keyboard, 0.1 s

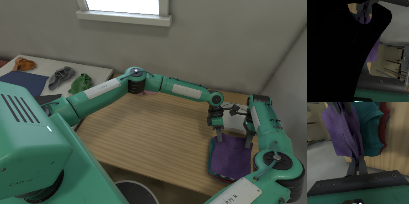R 405 739 331, -11 84 -54, 27 54 79, 8. L 287 738 365, 18 78 -60, -27 -55 -79, 7. Base. Camera 871, -4 77 64, 100 5 0

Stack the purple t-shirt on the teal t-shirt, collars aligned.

R> d1 f5 w3 x3 L> d1 f5 w2 x3
